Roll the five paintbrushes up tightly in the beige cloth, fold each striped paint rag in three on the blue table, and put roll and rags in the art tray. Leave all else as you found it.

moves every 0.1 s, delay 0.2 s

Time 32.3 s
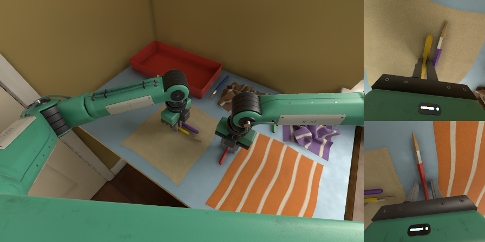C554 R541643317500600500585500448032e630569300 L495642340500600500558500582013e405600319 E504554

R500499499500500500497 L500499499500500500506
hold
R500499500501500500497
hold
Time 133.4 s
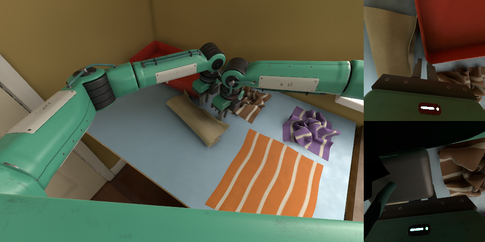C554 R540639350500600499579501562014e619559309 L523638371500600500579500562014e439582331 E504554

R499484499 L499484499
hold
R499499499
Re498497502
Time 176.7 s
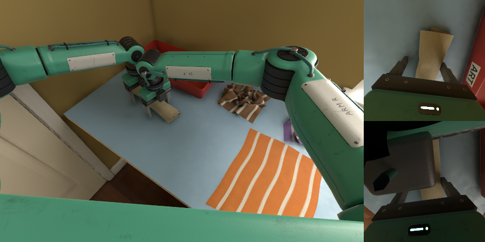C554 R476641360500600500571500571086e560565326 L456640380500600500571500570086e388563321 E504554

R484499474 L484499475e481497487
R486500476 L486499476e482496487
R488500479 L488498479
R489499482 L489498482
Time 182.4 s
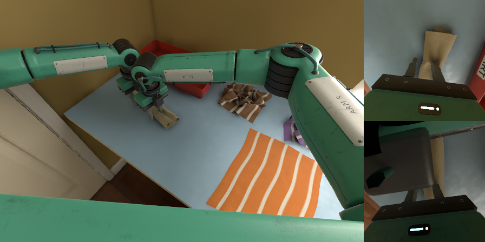C554 R475638353500600500571500571036e561564326 L455637372501600500571500570038e382562317 E504554

R507499505 L507499505e510504506
R507499505 L507499505
hold
L502499501
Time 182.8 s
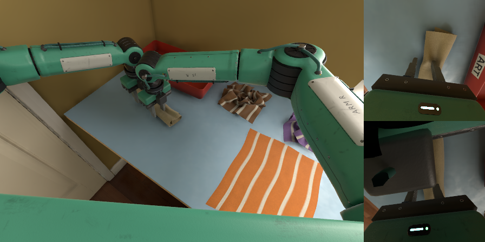C554 R477638355500600500571500571036e563563326 L458637375500600500571500570038e385561320 E504554

hold
hold
R502495499 L500494500
R502490498 L499489500
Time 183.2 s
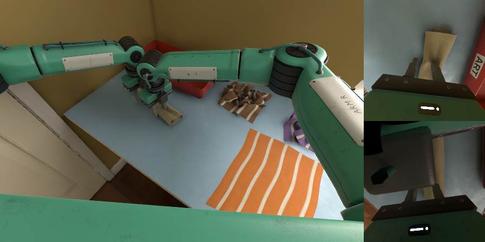C554 R478638356500600500571500571036e564564326 L458637376501600500571500570038e386561320 E504554

R503487497 L499486501
R503487497500500501516 L500487501500500501515
R505491501 L503491503
R506496504500500500529 L507495505500500500523
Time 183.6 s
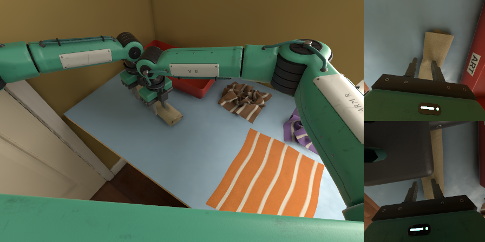C554 R479635355500600500571500571037e565562326 L458634376500600500571500570038e386560320 E504554

R508499507 L508498506
R508499507500500500517 L508498506501500500517
R509498506 L508498506
R508499505 L508499506
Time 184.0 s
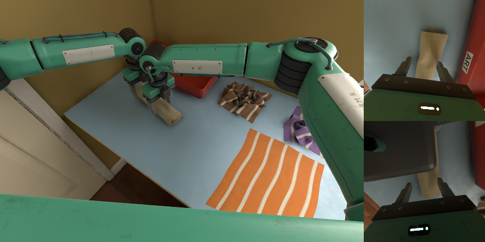C554 R481633358500600500571500571086e567561326 L460632379500600500571500570086e389559322 E504554

R505505504 L505506504
R502513501 L502513501
R500518499 L500518499
R500517499 L500517498e506507503
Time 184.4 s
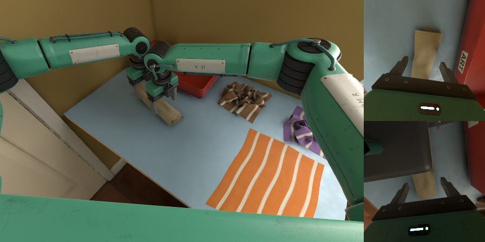C554 R483635360500600500571500571086e568561326 L462634381500600500571500570086e391560323 E504554

R501512499 L501512499
R501507499 L501507499500500500500
R501506499 L501505499
R500505499 L500504499
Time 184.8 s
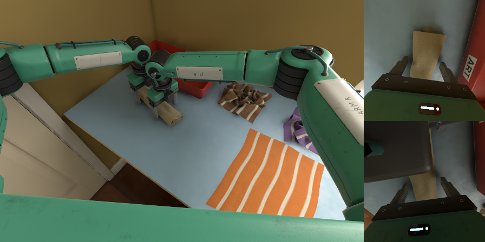C554 R483641360500600500571500571086e567565326 L462640381500600500571500570086e392562323 E504554

L501503499
hold
hold
R501500499500500500497 L500500499500500500497
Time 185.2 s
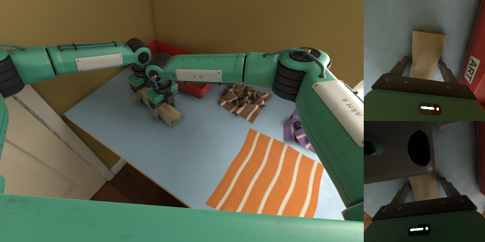C554 R483643360500600500571500571086e567566326 L462642381500600500571500570086e392564324 E504554

L500499498
R500500499500500500497 L500499498500500500497
R500500498
R500500498500501500497 L500499499500500501497
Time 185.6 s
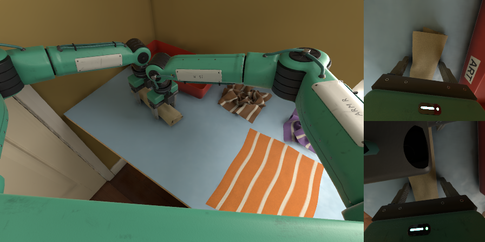C554 R483643360500600500571500571080e567566326 L462642381500600500571500570080e392564323 E504554

hold
R501500499500500500497 L500499499500500500497
hold
R501500500501500500497 L501499499500500500497
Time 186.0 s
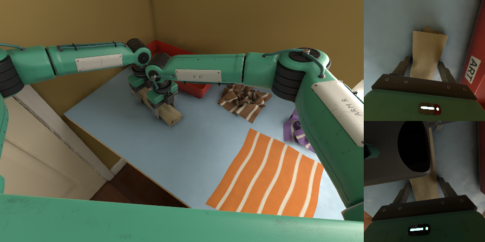C554 R483643359500600499571501571074e567566326 L462642381500600500571500570074e392564323 E504554

L501499499
R501500500500500500497 L501499499500500500497
hold
R501500499501500500497 L500499499500500500497
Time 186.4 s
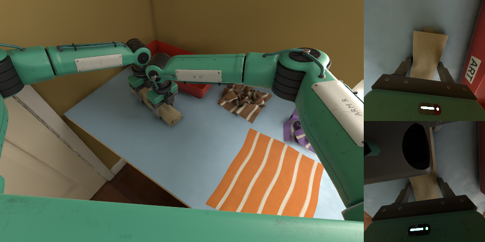C554 R483643359500600499571501571068e567566326 L462642381500600500571500570068e392564323 E504554

R501500499501500500500
R501500499500500500497 L500499499500500501497
hold
R501500499
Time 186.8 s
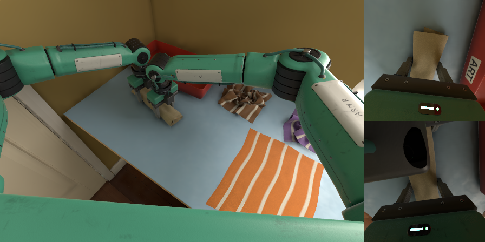C554 R483643359500600500571500571062e567566326 L462642381500600500571500570063e392564323 E504554

hold
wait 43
R501500499501500500497 L501500499500500500497
hold
R500500499500500500497 L500499498500500500497
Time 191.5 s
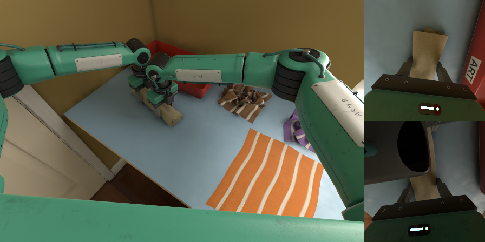C554 R483643359500600500571501571061e567566326 L462642381500600500571500570060e392564323 E504554

hold
hold
R501500499
hold
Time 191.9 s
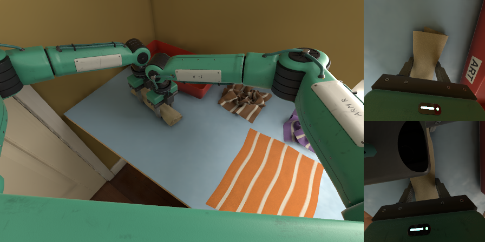C554 R483643359500600499571501571056e567566326 L462642381500600500571500570057e391564323 E504554

hold
hold
hold
hold
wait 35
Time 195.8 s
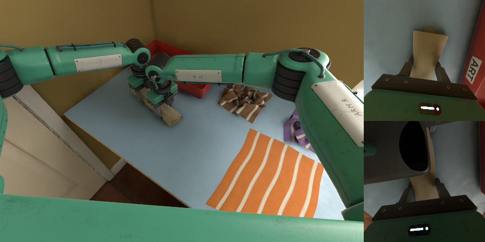C554 R483643359500600500571501571056e567566326 L462642380500600500571500570057e391564323 E504554

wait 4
R501500499500500500497 L501499499500500500497
hold
R500500499500500500497 L500499499500500500497
hold
R500500499501500500497
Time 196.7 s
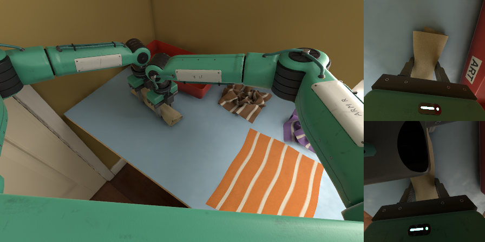C554 R483643359500600499571501571051e567566326 L462642380500600500571500570051e391564323 E504554

R500500499501500500490
R501500499
R502500500500500500509
L501499499
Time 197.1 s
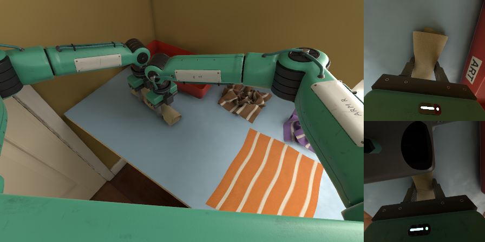C554 R482643359500600500571500571041e566566326 L461642380500600500571500570051e391564323 E504554

R501500499
hold
hold
hold
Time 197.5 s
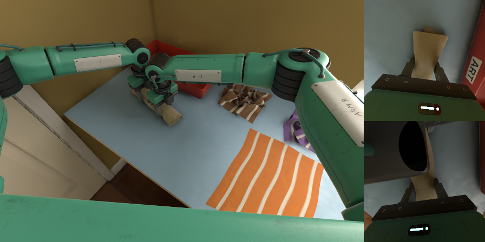C554 R483643359500600500571500571049e567566326 L461642380500600500571500570051e391564323 E504554

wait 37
R500500498500500500497 L501499499500500500497
hold
R500500498500500500497 L500499498500500500497
hold
hold
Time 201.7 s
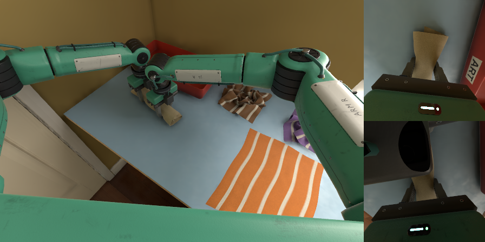C554 R483643359500600500571500571046e566566326 L462642380500600500571500570048e391564323 E504554

hold
R501500499500500500497 L501499499500500500497
hold
R501500499501500500497 L500499499500500500497
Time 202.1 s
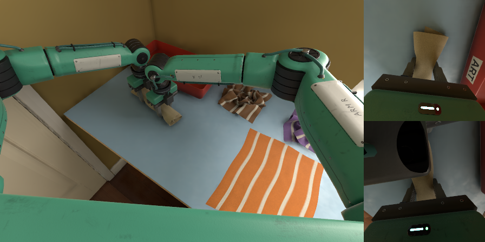C554 R482643359500600500571500571044e566566326 L461642380500600500571500570045e391564323 E504554

hold
hold
R501500499
R501500499500500500497 L500500499500500501497
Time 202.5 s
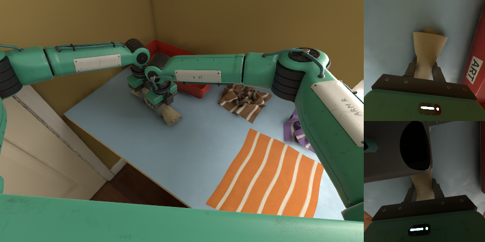C554 R482643359500600500571500571038e567566326 L461642380500600500571500570039e391564323 E504554

hold
R501500499 L501499499500500500497
hold
R500500499500500500497 L500500499500500500497
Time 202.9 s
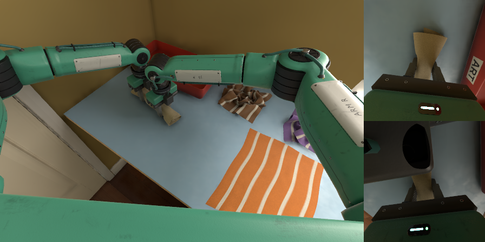C554 R482643359500600500571500571036e567566326 L461642380500600500571500570036e391564323 E504554

hold
hold
hold
hold
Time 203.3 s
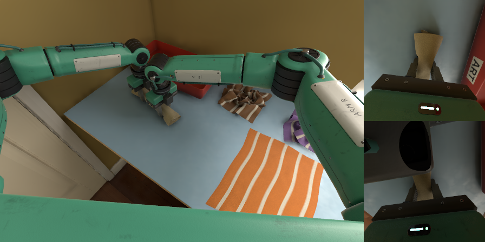C554 R482643359500600500571500571033e566566326 L461642380500600500571500570033e391564323 E504554

R500500498 L500499498
hold
hold
hold
R501499499500501500504 L501499500501500500505
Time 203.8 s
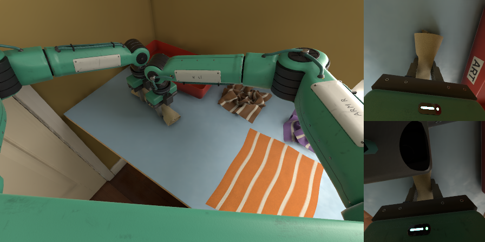C554 R482643359500600500571500571033e566566326 L461642380500600500571500570033e391564323 E504554

R502498500500500500508 L502498501501500500509
R502498501500500500500
R503498501500500500504 L503498501500500500504
R503499501
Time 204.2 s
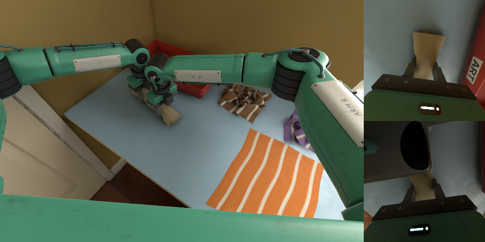C554 R482643359500600500571500571041e567566326 L461641380500600500571500570042e391564323 E504554

R502499501500500500504 L503499501500500500503
R502499501
R502499500500500500504 L503499501500500500505
R503499500
